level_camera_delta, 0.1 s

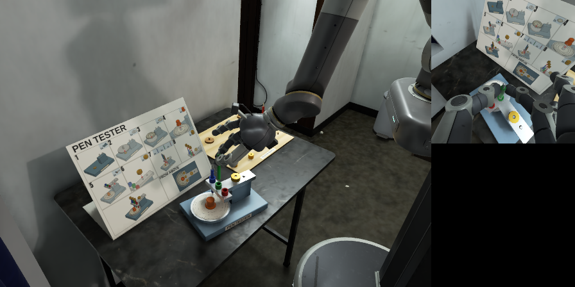R 13 526 700, -71 70 10, 11 -3 99, 4, tips 0 -15 175, 30 95 176, 0 12 178, -30 105 172. Base. Camera 745, 0 57 82, 100 1 0

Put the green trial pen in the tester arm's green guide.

R499503500500500500496t500511496i500500500m500483492r500503498 B500500500
